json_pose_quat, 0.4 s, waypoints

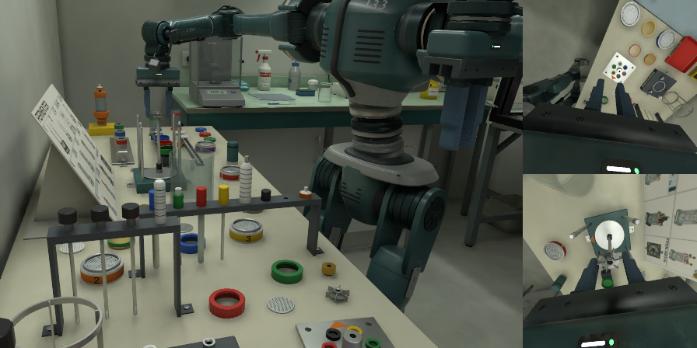R 371 -437 207, 1 0 -100, 96 -27 1, 43. L 363 417 333, 0 1 -100, 100 -6 0, 22. Base. Camera 864 693 449, -57 -76 -32, -81 59 5
{"right": {"position": [0.371, -0.437, 0.207], "rotation": [0.002, 0.798, 0.603, 0.005], "gripper": 0.043}, "left": {"position": [0.363, 0.417, 0.333], "rotation": [0.006, -0.727, -0.687, -0.003], "gripper": 0.022}, "base": [0.000, 0.000, 0.000]}

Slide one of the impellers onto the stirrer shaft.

{"right": {"position": [0.368, -0.437, 0.198], "rotation": [0.001, 0.798, 0.603, 0.002], "gripper": 0.033}, "left": {"position": [0.363, 0.417, 0.332]}}
